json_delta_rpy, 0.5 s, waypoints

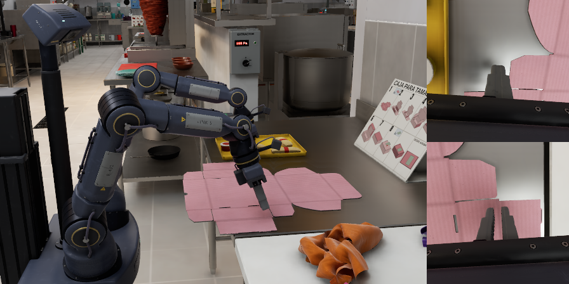R 535 -190 840, 32 -10 -94, 1 -99 11, 11. L 594 224 835, 30 -14 -94, 1 -99 15, 0. Base. Camera 294 -1348 1366, 9 95 -28, 99 -10 -2

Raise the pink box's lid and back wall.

{"right": {"position": {"x": -99.4, "y": 98.0, "z": 1.7}, "rotation": {"roll": 3.3, "pitch": -1.6, "yaw": 0.0}, "grip": 0.39}, "left": {"position": {"x": 90.1, "y": -9.5, "z": 4.9}, "rotation": {"roll": -35.1, "pitch": 0.4, "yaw": -0.4}}, "base": {"forward": 0.1, "left": -0.2, "turn_left": 0.0}}
